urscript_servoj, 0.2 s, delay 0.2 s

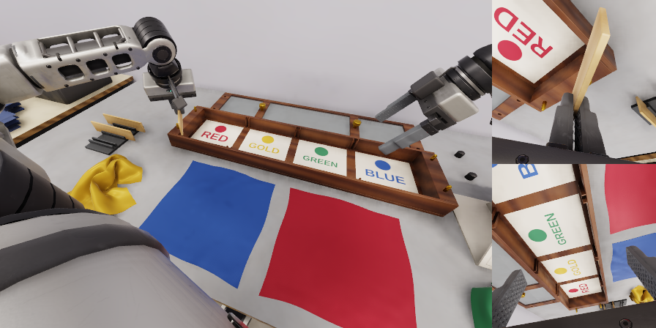R joints 97 14 -91 54 122 -80 -64, 550 -4 175, -11 48 -87, -97 -22 0, 110. L joints 96 88 -92 112 67 -86 73, 406 490 129, 27 32 -91, -76 66 1, 4. Torso joints 327. Base. Head 35 46. Camera 106 46 421, 57 40 -72, 57 -82 0
servoj([1.6877, 0.2460, -1.5947, 0.9483, 2.1236, -1.4010, -1.1149]) # right
rq_move(0) # right
servoj([1.6720, 1.5438, -1.6124, 1.9557, 1.1755, -1.5006, 1.2703]) # left
rq_move(245) # left
set_torso([0.327])
set_base([0.000, 0.000, 0.0000])
set_head([0.6094, 0.8037])

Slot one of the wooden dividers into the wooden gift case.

servoj([1.7430, 1.3969, -1.6979, 1.9391, 1.2132, -1.4240, 1.1662]) # left
rq_move(255) # left
set_base([0.000, 0.000, 0.0003])
set_head([0.6076, 0.8037])
